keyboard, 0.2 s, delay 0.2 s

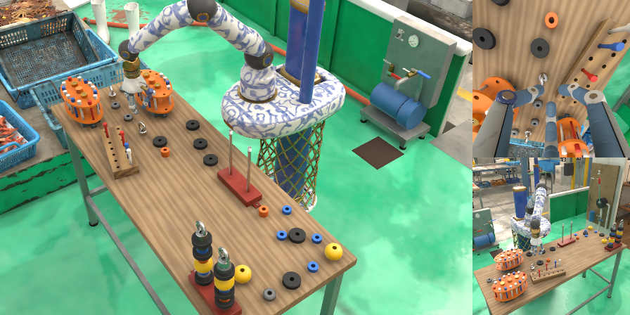R -374 1156 1579, 0 100 1, -94 0 -34, 27, tips 0 -21 147, 19 11 146, -19 11 147. Base. Camera 1326, 1 67 74, 100 -1 0

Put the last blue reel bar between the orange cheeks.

> a10 f5 s44 e1 x1
